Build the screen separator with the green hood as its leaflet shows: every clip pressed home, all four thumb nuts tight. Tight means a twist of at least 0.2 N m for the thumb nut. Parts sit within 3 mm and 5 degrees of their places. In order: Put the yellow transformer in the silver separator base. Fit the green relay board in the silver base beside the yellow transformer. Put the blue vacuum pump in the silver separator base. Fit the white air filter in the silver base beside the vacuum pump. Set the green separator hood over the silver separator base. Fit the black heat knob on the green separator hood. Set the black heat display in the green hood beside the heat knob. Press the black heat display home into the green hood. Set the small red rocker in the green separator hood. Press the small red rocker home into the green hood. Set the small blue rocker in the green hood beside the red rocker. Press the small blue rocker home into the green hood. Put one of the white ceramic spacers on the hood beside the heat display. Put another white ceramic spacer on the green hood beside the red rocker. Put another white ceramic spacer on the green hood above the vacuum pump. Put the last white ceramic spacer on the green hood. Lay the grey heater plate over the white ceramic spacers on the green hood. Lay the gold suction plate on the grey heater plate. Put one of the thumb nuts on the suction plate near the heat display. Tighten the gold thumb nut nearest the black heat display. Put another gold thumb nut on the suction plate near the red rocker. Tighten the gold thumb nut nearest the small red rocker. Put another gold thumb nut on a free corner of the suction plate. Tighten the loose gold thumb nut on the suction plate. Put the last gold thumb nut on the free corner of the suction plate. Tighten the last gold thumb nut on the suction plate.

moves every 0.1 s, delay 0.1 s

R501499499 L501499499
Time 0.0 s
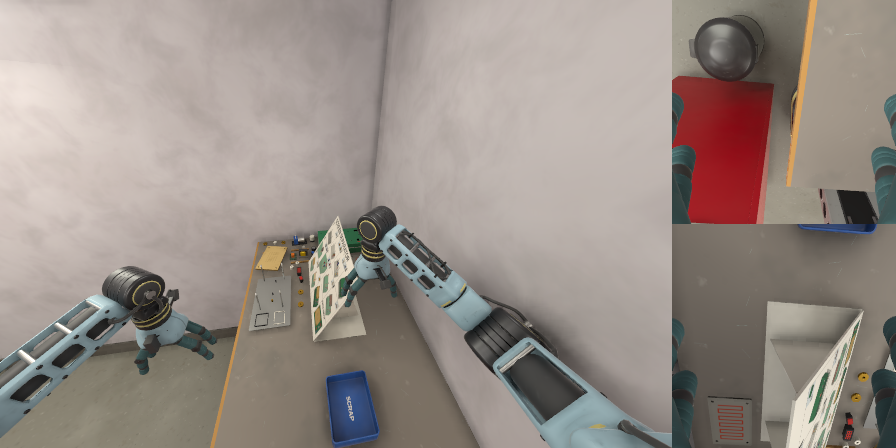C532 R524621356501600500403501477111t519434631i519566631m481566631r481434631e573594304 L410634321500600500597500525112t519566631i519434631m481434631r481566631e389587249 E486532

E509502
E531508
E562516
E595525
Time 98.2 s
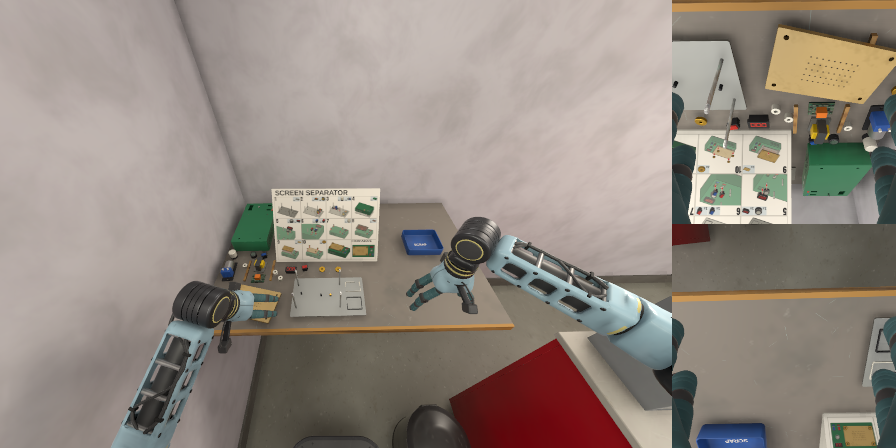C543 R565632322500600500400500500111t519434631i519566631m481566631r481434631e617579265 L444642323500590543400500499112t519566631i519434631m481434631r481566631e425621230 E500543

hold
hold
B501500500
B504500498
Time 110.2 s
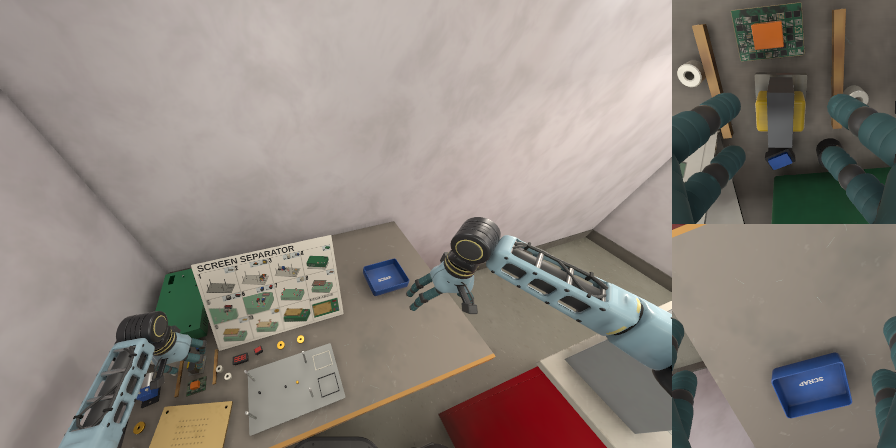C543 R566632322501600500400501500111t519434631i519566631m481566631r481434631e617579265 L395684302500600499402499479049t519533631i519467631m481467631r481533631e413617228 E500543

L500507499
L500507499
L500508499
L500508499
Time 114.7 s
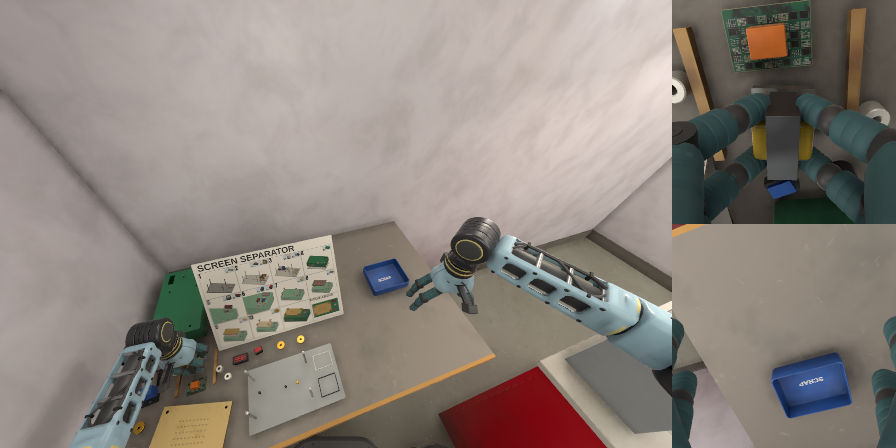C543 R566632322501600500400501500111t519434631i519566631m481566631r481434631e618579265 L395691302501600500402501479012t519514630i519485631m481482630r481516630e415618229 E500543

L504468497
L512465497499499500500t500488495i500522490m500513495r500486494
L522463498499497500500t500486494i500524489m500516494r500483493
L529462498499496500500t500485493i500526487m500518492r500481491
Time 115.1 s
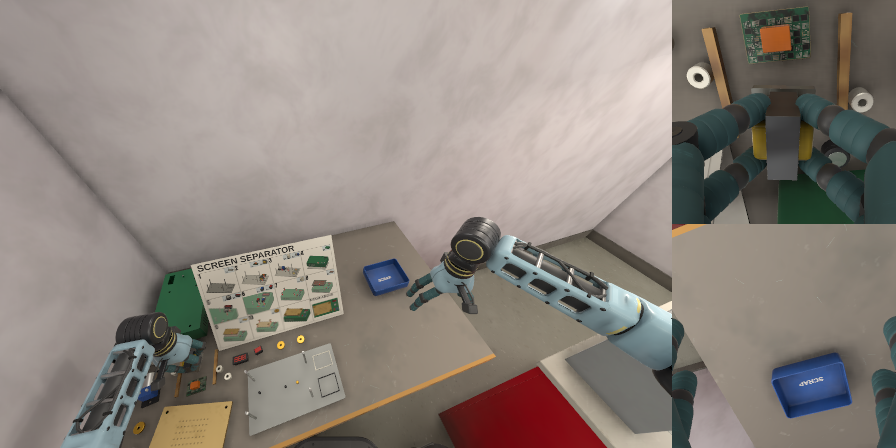C543 R566632322501600500400501500111t519434631i519566631m481566631r481434631e618579265 L398680301500600500402500479012t519514630i519485631m481482630r481516630e414617226 E500543

L532462498499495500500
L533462497499495500500e511505499
L535464497500494500500
L541474495500491500500
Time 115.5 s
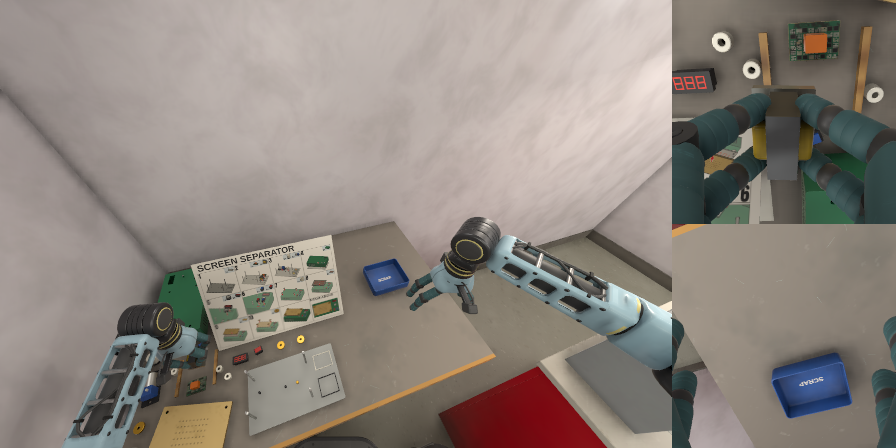C543 R566632322501600500400501500111t519434631i519566631m481566631r481434631e617579265 L407668301500600499404499473012t519513630i519485631m481483630r481516630e417618224 E500543

L548485493500487500500
L554494491500484500500
L557497490500482499500
L557499489500482499500e537507493
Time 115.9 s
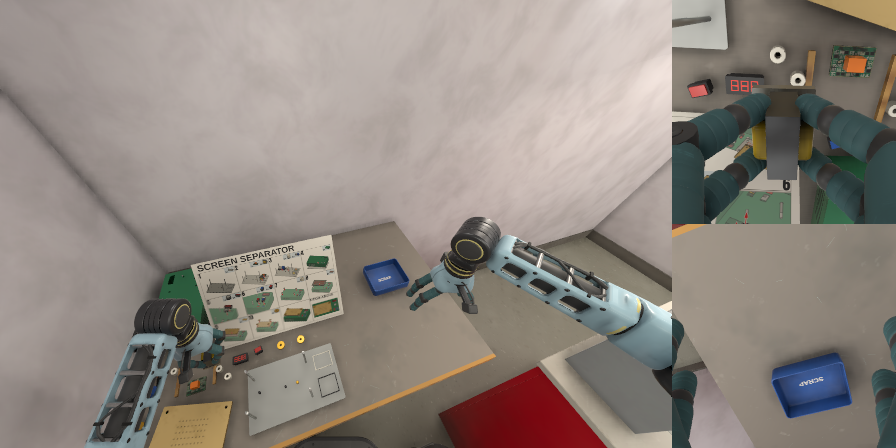C543 R566632322501600500400501500111t519434631i519566631m481566631r481434631e617579265 L423663299499600500408499460012t519513630i519485631m481483630r481516630e426621223 E500543

L557499489500482499500
L557499489500483499500
L557498490500483500500
L557498490500483500500
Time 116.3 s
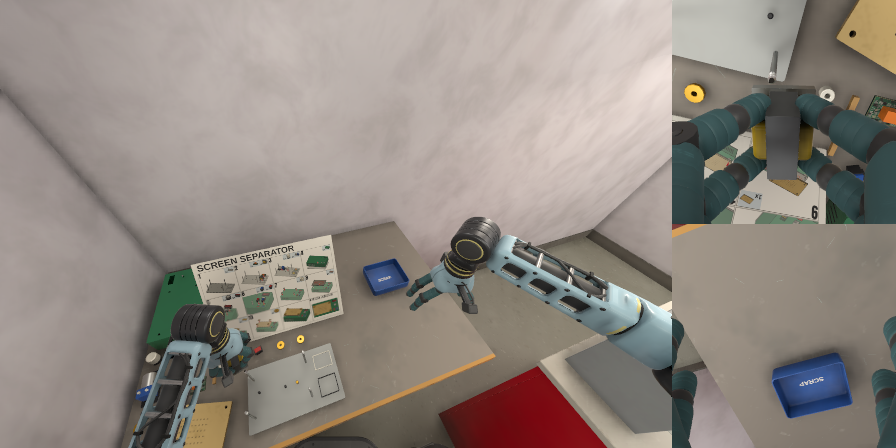C543 R565632322501600500400501500111t519434631i519566631m481566631r481434631e617579265 L439663296500600499417499444012t519513630i519485631m481483630r481516630e435622221 E500543

L554499491500483499500
L539499493500488499500
L521499496500493499500
hold
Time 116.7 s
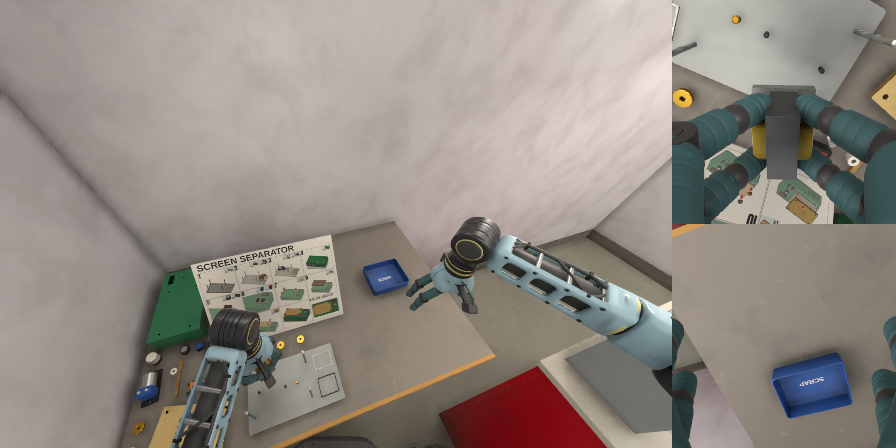C543 R565632322500600500400500500111t519434631i519566631m481566631r481434631e617579265 L457663293499600499429499430012t519513630i519485631m481483630r481516630e445622219 E500543

hold
hold
hold
hold
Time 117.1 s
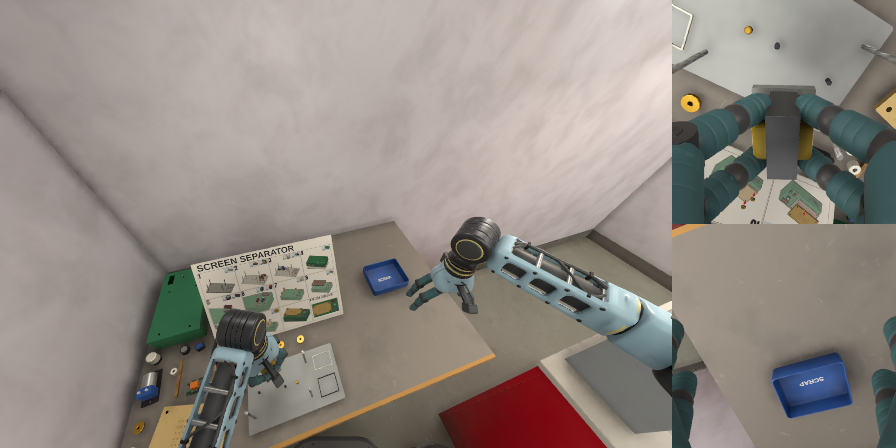C543 R565632322500600500400500500111t519434631i519566631m481566631r481434631e617579265 L458663293500600499430499429012t519513630i519485631m481483630r481516630e446622219 E500543

hold
hold
L499500499
hold
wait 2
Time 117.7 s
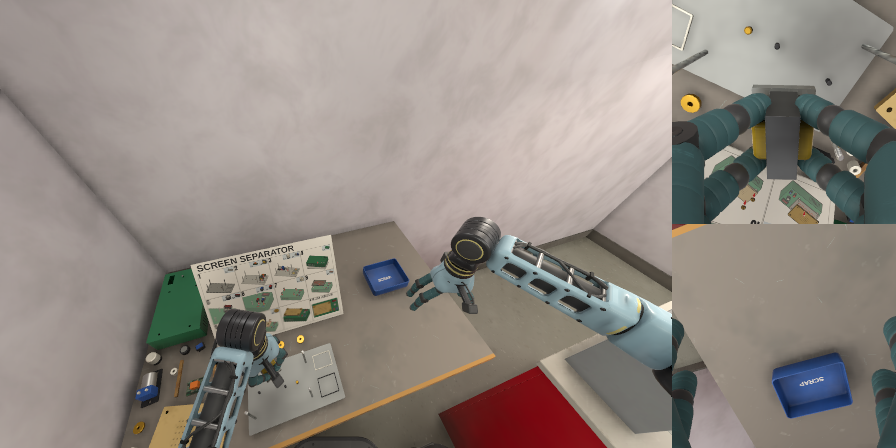C543 R565632322500600500400500500111t519434631i519566631m481566631r481434631e617579265 L458663293500600499430499429012t519513630i519485631m481483630r481516630e446622219 E500543

hold
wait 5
Le482501504
Le460501510
Le441499517
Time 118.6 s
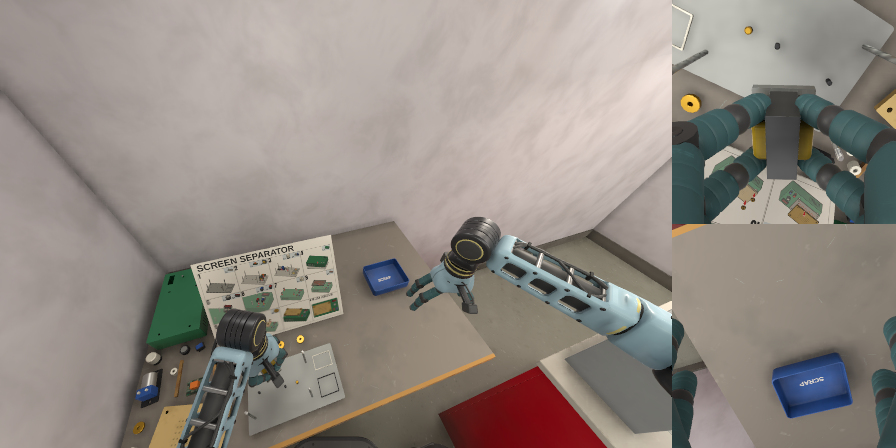C543 R565632322500600500400500500111t519434631i519566631m481566631r481434631e617579265 L458663293500600499430500429012t519513630i519485631m481483630r481516630e441622220 E500543

Le433495523
Le432490528
Le434484532
Le437479536
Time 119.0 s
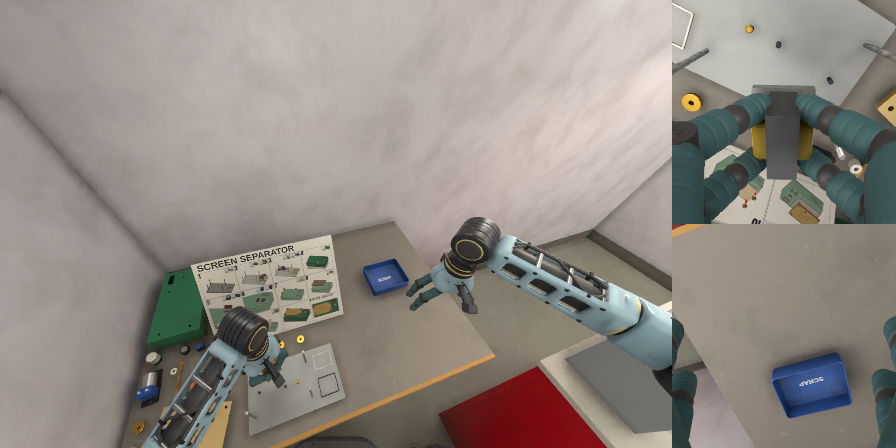C543 R565632322500600500400500500111t519434631i519566631m481566631r481434631e617579265 L458663294500600500430500429012t519513630i519485631m481483629r481516629e421620228 E500543

Le442474539
Li500525488m500515494r500481491e447470541
Le454466542
Le460464542
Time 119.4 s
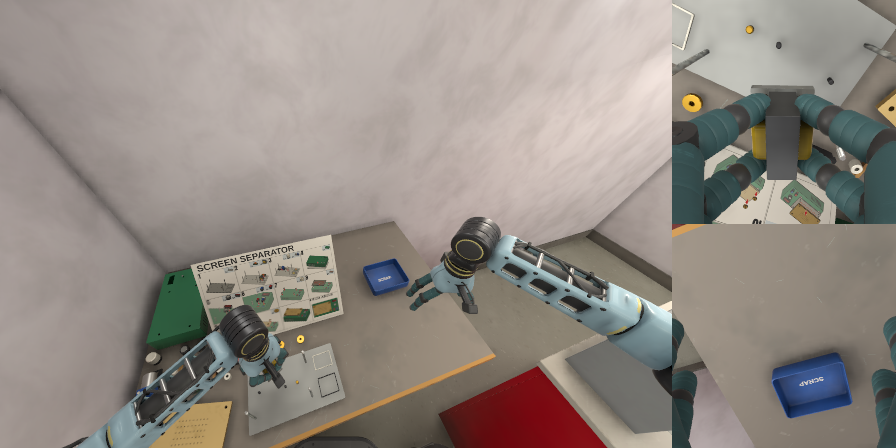C543 R565632322500600500400500500111t519434631i519566631m481566631r481434631e617579265 L458663293499600500430500429012t519513630i519485631m481484629r481516629e403611240 E500543

Le466462541
Le472462540
L498498498e478462538
Le483463537
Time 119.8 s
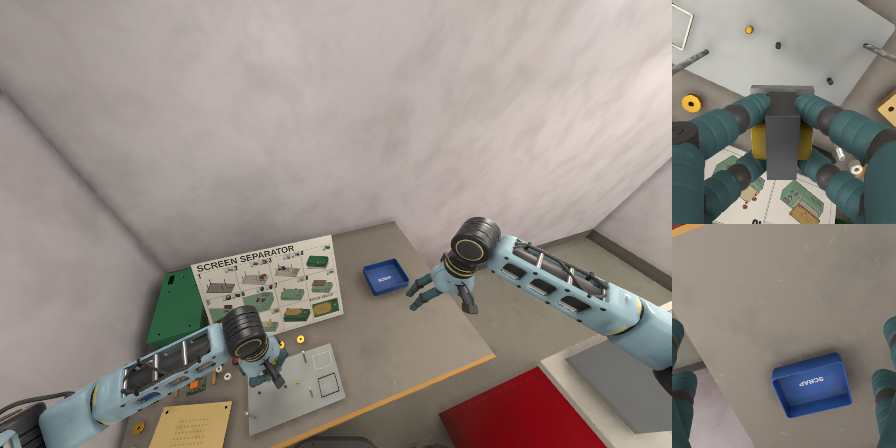C543 R565632322501600500400501500111t519434631i519566631m481566631r481434631e617579265 L458663293500600500430500429011t519513630i519485631m481485629r481516629e394600253 E500543

L499498498e488465534
L507500498500493500500e498479528
L516501498500485500500
L525502497500480500500
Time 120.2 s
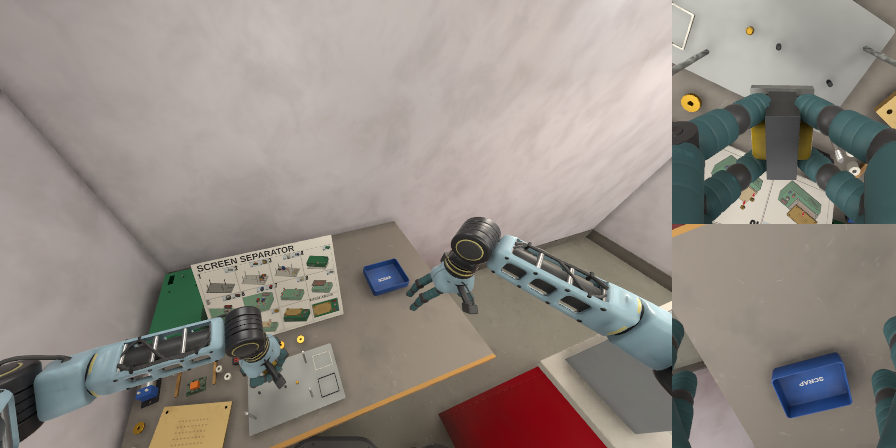C543 R566632322501600500400501500111t519434631i519566631m481566631r481434631e618579265 L459663293500600500432500426011t519513630i519486631m481485629r481516629e391592261 E500543

L528503497500477500500
L530504496500477500500
L530505496500476500500
L529504496500476499500
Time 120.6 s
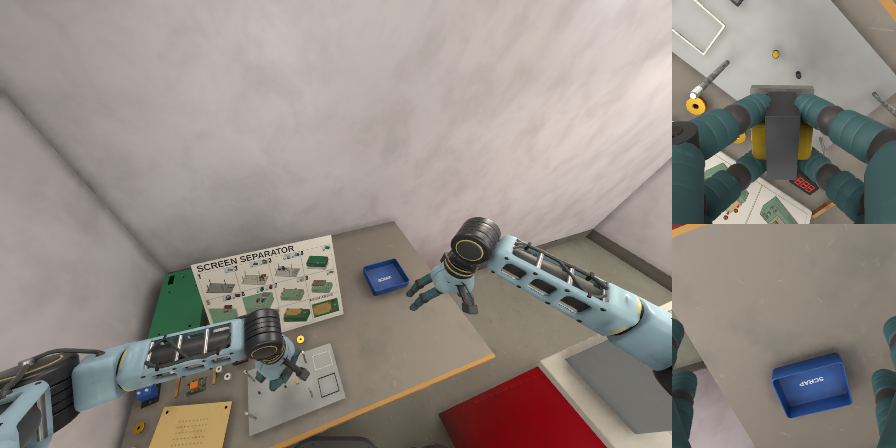C543 R565632321501600500400501500111t519434631i519566631m481566631r481434631e617579265 L469665292499600499456499410011t519513630i519486631m481485629r481516629e399599265 E500543

L529504497501476499500
L529503497501476499500
L529503497501477500500
L529504497501476500500e526513507
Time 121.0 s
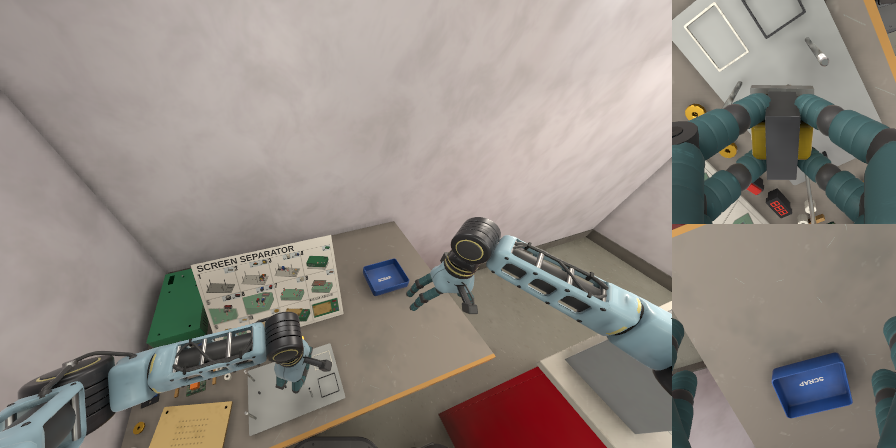C543 R565632321501600500400501500111t519434631i519566631m481566631r481434631e617579265 L479667291500600500482500402011t519513630i519486631m481485629r481516629e407605266 E500543

L529505497501476500500
L530505497500476500500
L531505497500477500500
L531504496500477499500
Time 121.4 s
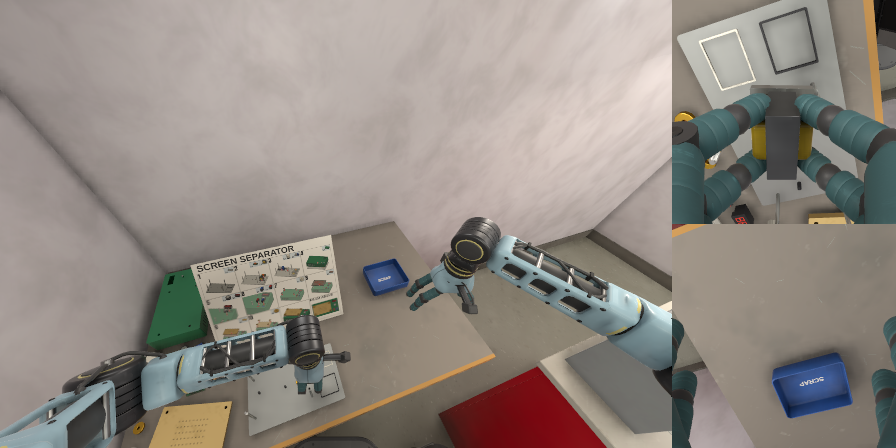C543 R565632321501600500400501500111t519434631i519566631m481566631r481434631e617579265 L488669291499600499509499400011t519513630i519486631m481485629r481516629e416609267 E500543

L529503495501478499500
L520502495501483500500
L511500497501490500500
hold
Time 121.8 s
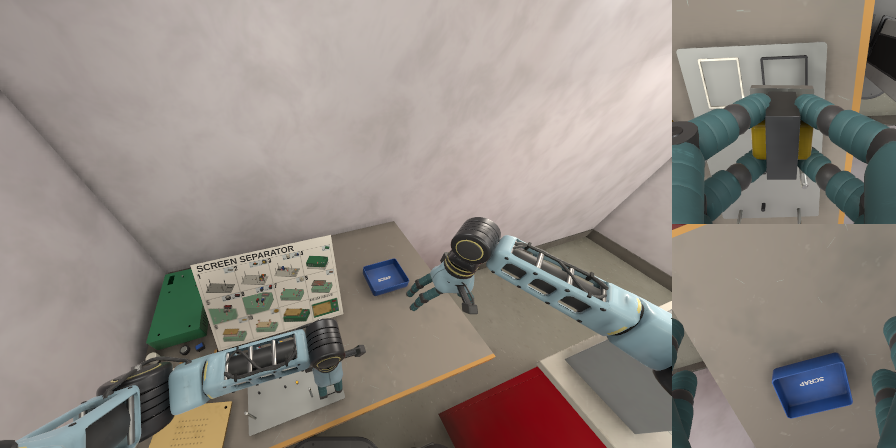C543 R565632322500600500400500500111t519434631i519566631m481566631r481434631e617579265 L496670290499600500529500404011t519513630i519486631m481485629r481516629e424613266 E500543

hold
Li501525487m501514494
hold
hold
hold
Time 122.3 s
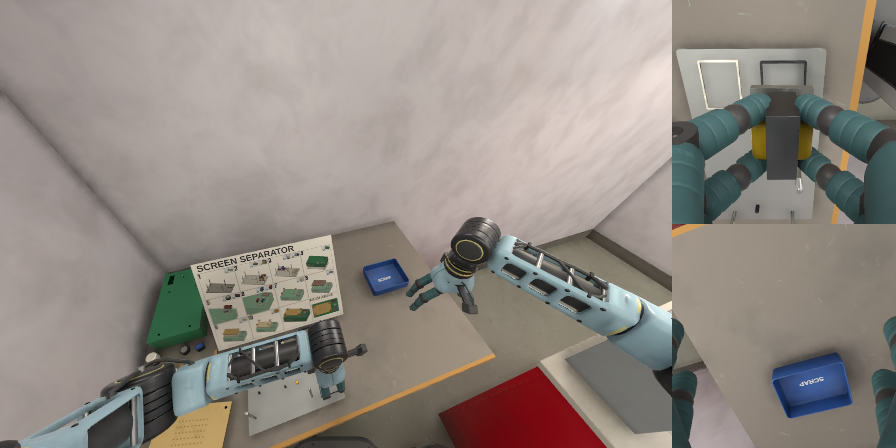C543 R565632322500600500400500500111t519434631i519566631m481566631r481434631e617579265 L496670290500600500530500405011t519513630i519486631m481485629r481516629e424613266 E500543

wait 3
L498507499
L498516499
L497523498
L496525498500499499500
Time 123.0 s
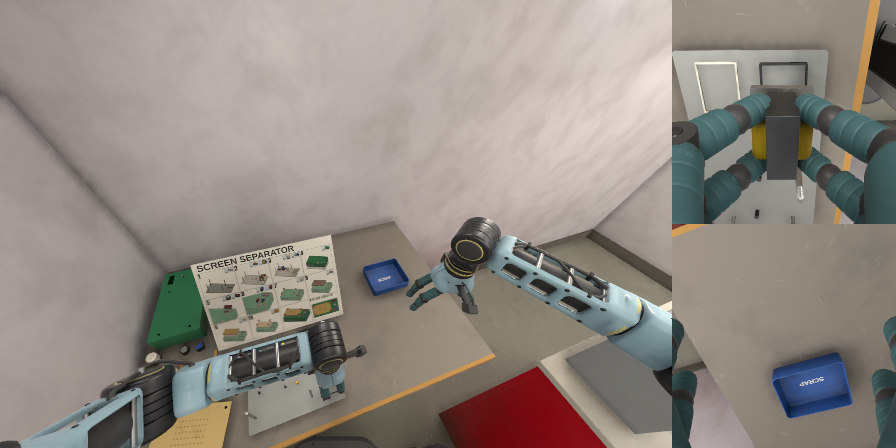C543 R565632322500600500400500500111t519434631i519566631m481566631r481434631e617579265 L496673290500600500530500405011t519513630i519486631m481485629r481516629e424613266 E500543

L496525498i501525487m501513495r501480490e499502497
L496525497
L497526497
L497524498500499500500
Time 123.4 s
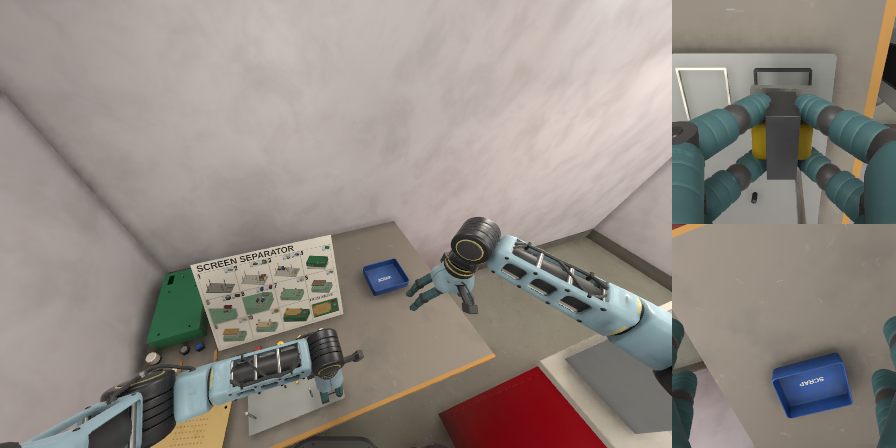C543 R565632322500600500400500500111t519434631i519566631m481566631r481434631e617579265 L495683289500600500531500405011t519513630i519486631m481485629r481516629e424614264 E500543

L498517498
hold
hold
hold
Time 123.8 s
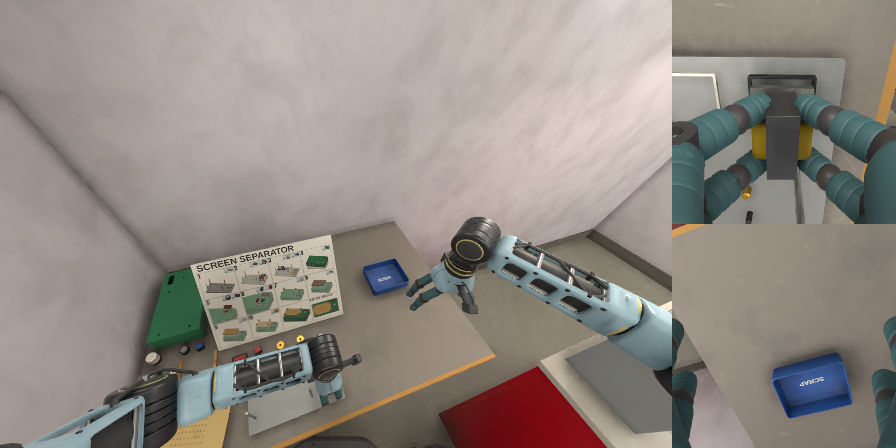C543 R565632322500600500400500500111t519434631i519566631m481566631r481434631e617579265 L495687289500600500531500405011t519513630i519486631m481485629r481516629e425615263 E500543

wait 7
L500500499
L500501499
L500502499
L499502499
L499499499
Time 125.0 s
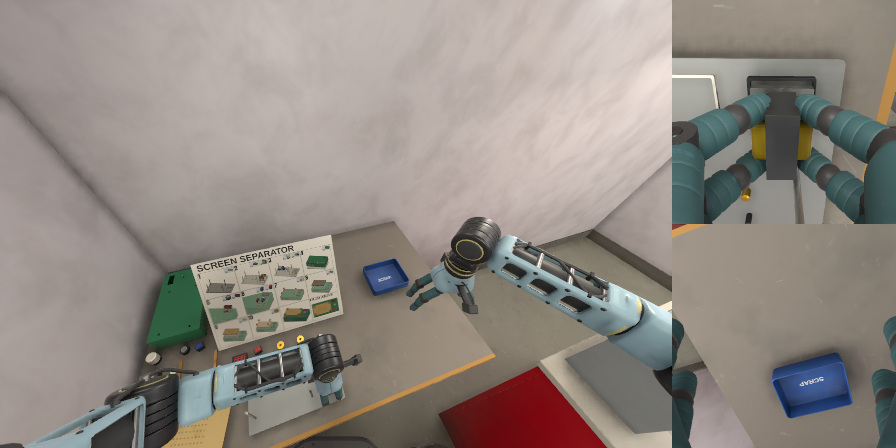C543 R565632322500600500400500500111t519434631i519566631m481566631r481434631e617579265 L495688289500600500531500405011t519513630i519486631m481484629r481515629e426615263 E500543

hold
hold
hold
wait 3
L499501499
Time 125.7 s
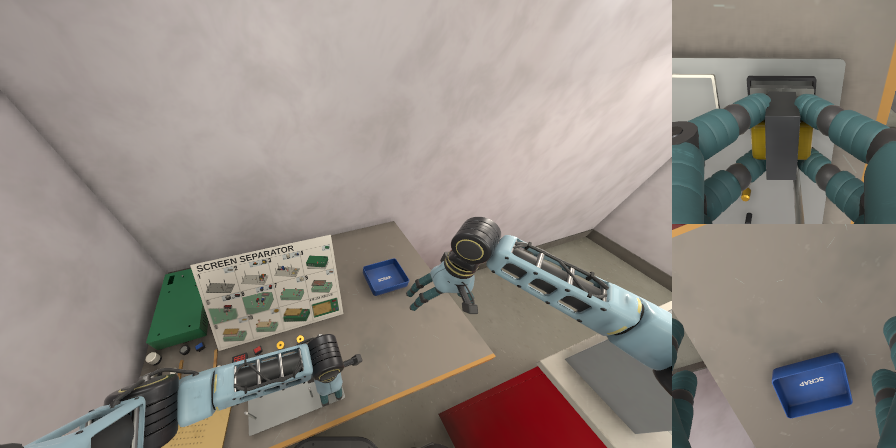C543 R565632322500600500400500500111t519434631i519566631m481566631r481434631e617579265 L495687289500600500531500405011t519513630i519486631m481484629r481515629e426615263 E500543

L499502499
L499504499
hold
L499503499
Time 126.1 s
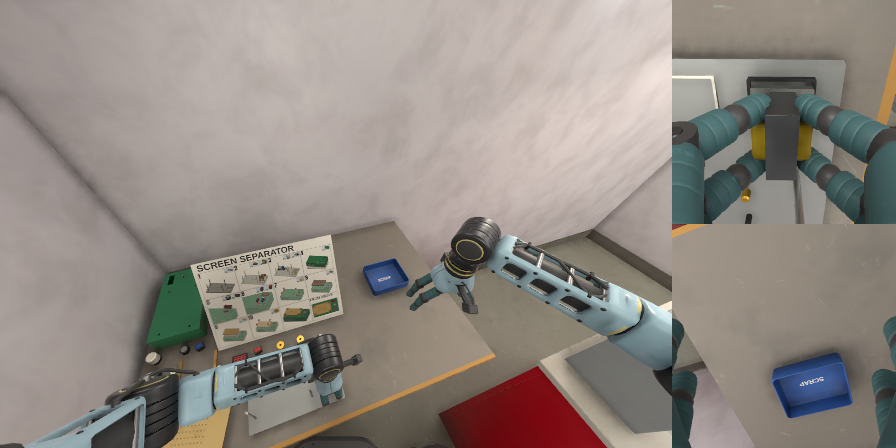C543 R565632322500600500400500500111t519434631i519566631m481566631r481434631e617579265 L495688289500600499531500405011t519513630i519486631m481484629r481515629e426615263 E500543

hold
L499503499501500499500
hold
hold
hold
hold
Lt499486494i501526487m501513496r501480490
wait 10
L499498499
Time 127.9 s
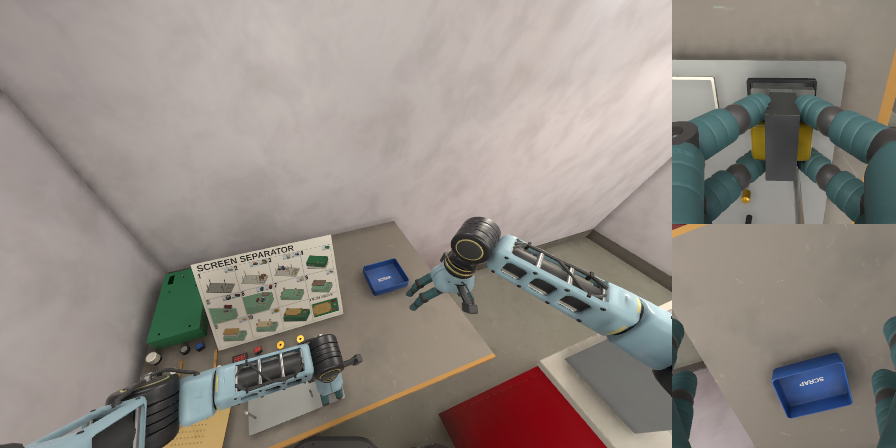C543 R565632322500600500400500500111t519434631i519566631m481566631r481434631e617579265 L495688289500600500531500405011t518513630i519486631m481484629r481515629e426615263 E500543

hold
L500498499
L501499499
hold
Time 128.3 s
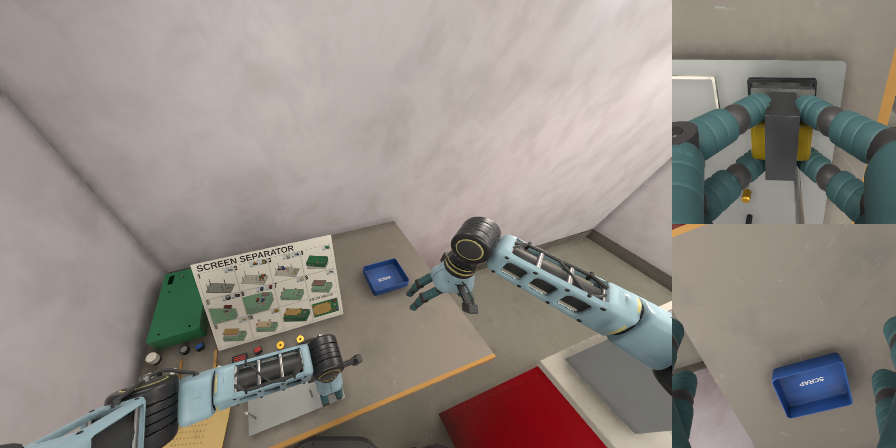C543 R565632322500600500400500500111t519434631i519566631m481566631r481434631e617579265 L495688289500600500531500405011t518513630i519486631m481484629r481515629e426615263 E500543

hold
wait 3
L499500499
L499501499
L499501499
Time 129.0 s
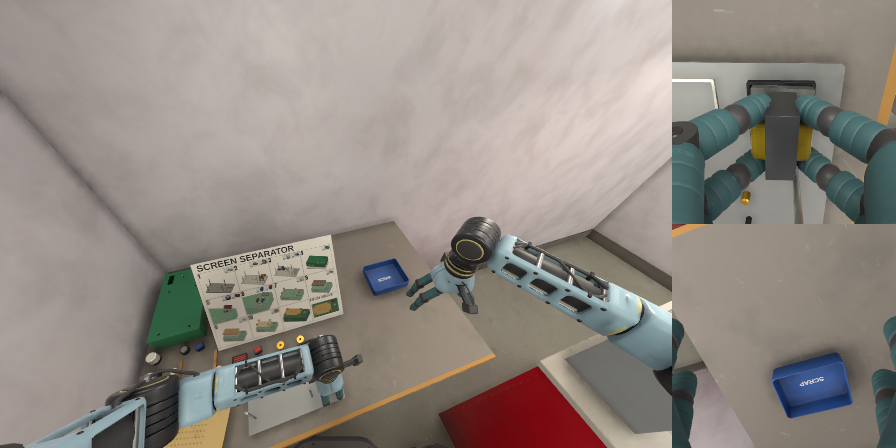C543 R565632322500600500400500500111t519434631i519566631m481566631r481434631e617579265 L496688289501600500531500405011t518513630i519486631m481484629r481515629e426615263 E500543

L499501499
L499502499
L499502499
hold
L499499499
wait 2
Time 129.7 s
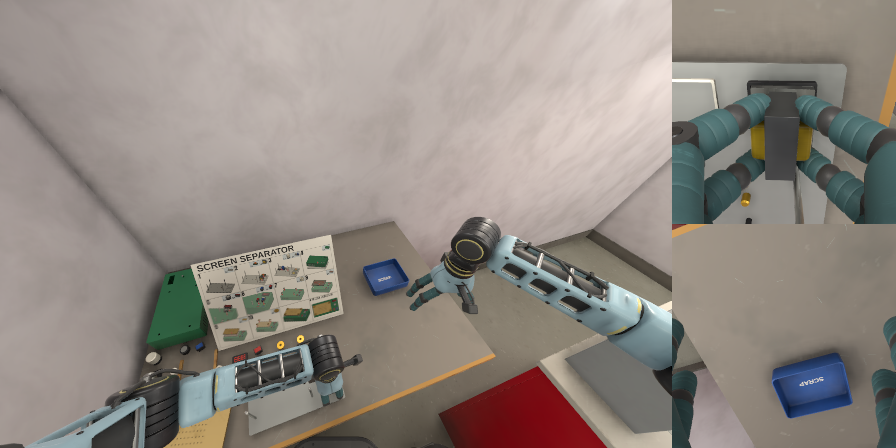C543 R565632322500600500400500500111t519434631i519566631m481566631r481434631e617579265 L496688290501600500532500405011t518513630i519486631m481484629r481515629e426615263 E500543

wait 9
L499498499
hold
hold
hold
hold
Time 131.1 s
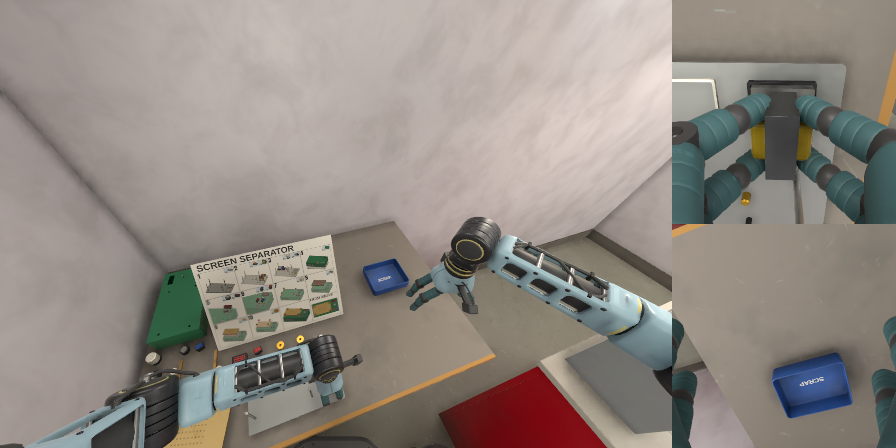C543 R565632322500600500400500500111t519434631i519566631m481566631r481434631e617579265 L496688289501600500531500405011t518513630i519486631m481484630r481515629e426615263 E500543

hold
hold
L499501499
L499502499
L499503499
L499503499
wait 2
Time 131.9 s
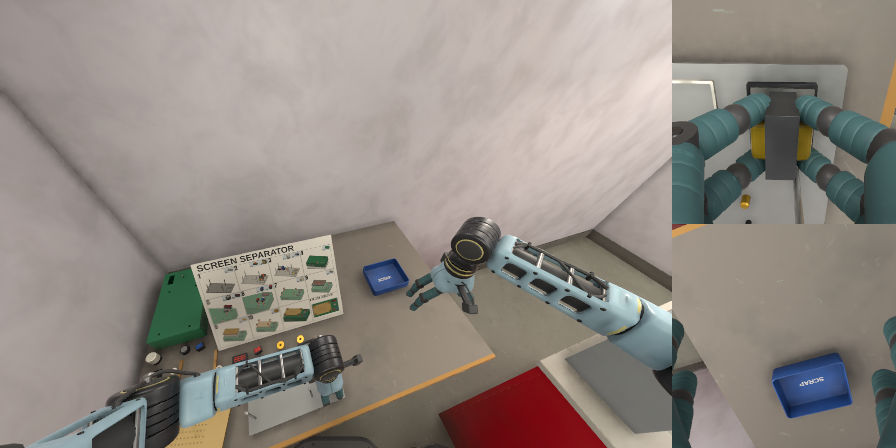C543 R565632322500600500400500500111t519434631i519566631m481566631r481434631e617579265 L496689289500600500532500405011t518513630i519486631m481484630r481515629e426616263 E500543

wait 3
L499499499
L499499500
L500498499
L500498498
L499500498t501486494m500514494
L499501498
L499502498
L499503498
L500503498
